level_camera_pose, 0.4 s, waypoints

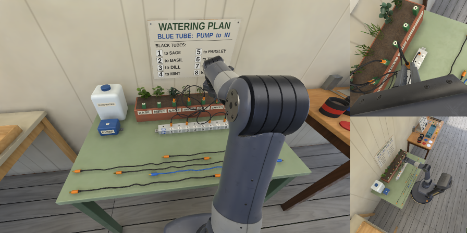R 217 402 600, 32 87 37, 77 -1 -64, 12. Base. Head -6 41. Camera 609, 0 66 75, 100 0 0
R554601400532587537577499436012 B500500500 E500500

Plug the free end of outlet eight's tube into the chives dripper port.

R562606417540573555582499442000
